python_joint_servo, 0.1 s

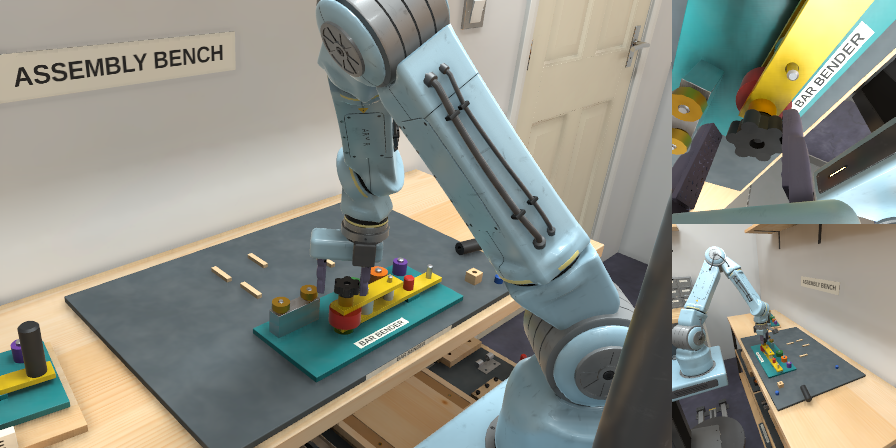R joints -47 36 -62 135 42 47 156, 409 -4 101, 1 1 -100, -70 -72 -1, 52. Torso joints 497. Base. Camera -161 614 622, 64 -63 -44, -68 -73 5
arm.servo_j([-0.825, 0.621, -1.081, 2.358, 0.740, 0.812, 2.718])
arm.gripper.move(0.052)
torso.move(0.497)
base.move(0.000, 0.000, 0.000)

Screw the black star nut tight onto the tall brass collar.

arm.servo_j([-0.732, 0.566, -0.960, 2.333, 0.662, 0.744, 2.412])
base.move(0.000, 0.000, -0.001)
